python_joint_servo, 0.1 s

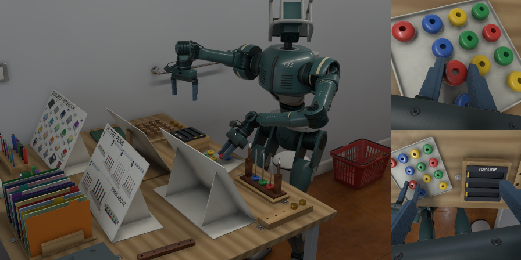R joints 106 32 -87 71 -80 106 -139, 544 -202 306, -1 0 -100, 0 -100 0, 110. L joints 75 22 -104 108 24 -60 -99, 485 -29 47, 63 -33 -71, -45 -89 1, 30. Torso joints 399. Base. Camera 2067 1184 994, -70 -61 -38, -65 76 -1
right.servo_j([1.850, 0.552, -1.512, 1.231, -1.404, 1.845, -2.432])
right.gripper.move(0.110)
left.servo_j([1.314, 0.385, -1.823, 1.877, 0.422, -1.054, -1.726])
left.gripper.move(0.030)
torso.move(0.399)
base.move(0.000, 0.000, 0.000)

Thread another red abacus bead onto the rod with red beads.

left.servo_j([1.386, 0.488, -1.794, 2.001, 0.494, -1.103, -1.738])
left.gripper.move(0.025)
